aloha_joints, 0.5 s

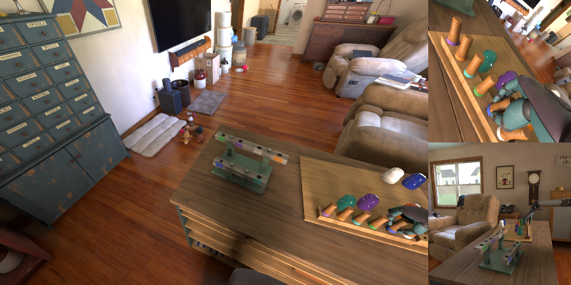R joints 85 80 82 75 -47 62 -58, 512 -335 79, 0 0 -100, 80 60 0, 17, tips 15 31 124, 23 61 125, 6 65 125, -10 41 58, -21 40 53. Torso joints 625. Base. Camera 17 185 736, 66 30 -69, 41 -91 0
[1.487, 1.399, 1.424, 1.304, -0.827, 1.084, -1.010, 0.18, 0.015, 0.031, 0.124, 0.023, 0.061, 0.125, 0.006, 0.065, 0.125, -0.010, 0.041, 0.058, -0.021, 0.040, 0.053, 0.625, 0.000, 0.000, 0.000]

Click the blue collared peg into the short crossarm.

[1.496, 1.203, 1.546, 1.357, -0.733, 1.173, -0.854, 0.03, 0.016, 0.051, 0.117, 0.022, 0.054, 0.122, 0.005, 0.053, 0.120, -0.011, 0.042, 0.057, -0.022, 0.042, 0.051, 0.625, 0.000, 0.000, 0.000]
